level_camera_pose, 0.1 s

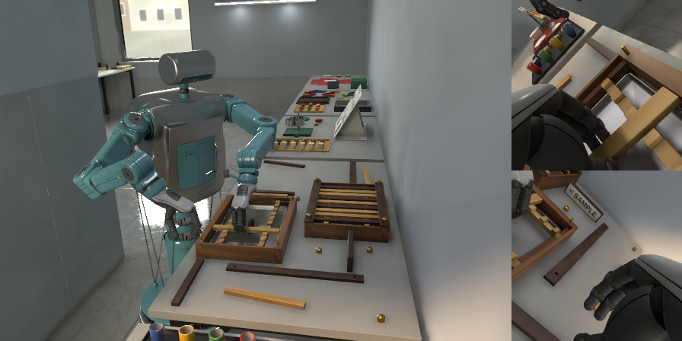R -217 548 1077, 0 100 0, 98 0 -18, 26, tips 15 26 124, 24 68 125, 6 67 125. L -68 630 1278, 3 100 0, 22 -1 98, 17, tips 15 -31 125, 24 -63 125, 7 -63 126. Base. Camera 686, -1 33 95, 100 4 0
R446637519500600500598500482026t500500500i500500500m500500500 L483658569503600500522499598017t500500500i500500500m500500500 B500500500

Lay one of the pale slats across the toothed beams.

R446637519500600500598500482030t500498500i500502500m500503500 L483658569503600500522499598002t500493498i500504499m500504498
